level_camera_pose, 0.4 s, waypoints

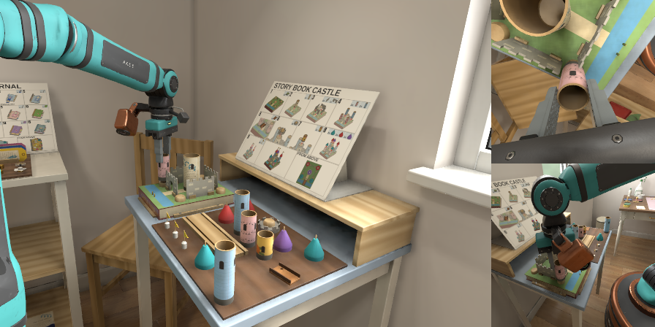R -244 285 981, 1 100 0, -29 0 -96, 35. Camera 415, 1 29 96, 100 -4 0
R439571495501600500471500404035

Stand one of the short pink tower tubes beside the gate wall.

R439574495501600500471500404032
